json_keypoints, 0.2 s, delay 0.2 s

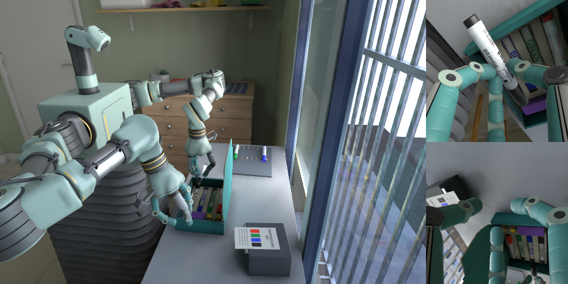R 408 -303 158, 34 0 -94, -66 71 -24, 39, tips 0 -28 146, 24 14 146, -24 14 146. L 385 9 90, 0 1 -100, 100 -2 0, 11, tips 0 22 146, 8 -6 144, -6 -6 145. Base. Camera 573 -820 626, -14 89 -44, 99 15 -2
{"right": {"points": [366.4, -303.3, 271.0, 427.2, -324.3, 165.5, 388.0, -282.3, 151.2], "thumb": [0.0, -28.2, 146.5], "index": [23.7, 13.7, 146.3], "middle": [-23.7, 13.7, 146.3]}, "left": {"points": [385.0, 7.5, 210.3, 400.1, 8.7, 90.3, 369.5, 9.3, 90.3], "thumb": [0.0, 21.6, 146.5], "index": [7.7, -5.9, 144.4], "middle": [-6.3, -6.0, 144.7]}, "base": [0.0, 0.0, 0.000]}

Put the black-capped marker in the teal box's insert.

{"right": {"points": [366.4, -302.9, 271.1, 427.5, -324.0, 165.7, 388.0, -281.8, 151.2], "thumb": [0.0, -28.0, 146.0], "index": [24.0, 13.8, 146.4], "middle": [-24.0, 13.8, 146.4]}, "left": {"points": [392.1, -43.6, 175.7, 383.6, -43.3, 55.6, 363.9, -43.0, 58.6], "thumb": [0.0, 15.4, 144.7], "index": [4.5, -2.7, 142.6], "middle": [-3.3, -2.5, 142.3]}, "base": [-0.1, 0.0, 0.000]}
